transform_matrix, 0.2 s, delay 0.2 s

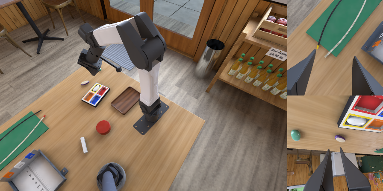R 424 -257 77, 43 39 -81, -68 73 -1, 20. L 332 356 125, 46 -39 -79, -80 -57 -18, 75. Camera -112 -52 633, 37 -41 -83, -74 -67 0
right matrix: -0.593 -0.680 0.431 0.424 -0.558 0.733 0.389 -0.257 -0.581 -0.010 -0.814 0.077; gripper: 0.020
left matrix: 0.384 -0.799 0.462 0.332 -0.718 -0.574 -0.395 0.356 0.580 -0.180 -0.794 0.125; gripper: 0.075

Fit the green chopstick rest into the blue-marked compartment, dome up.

right matrix: -0.708 -0.477 0.521 0.467 -0.390 0.879 0.274 -0.294 -0.588 -0.009 -0.809 0.068; gripper: 0.037
left matrix: 0.384 -0.799 0.462 0.332 -0.718 -0.574 -0.394 0.356 0.580 -0.180 -0.794 0.125
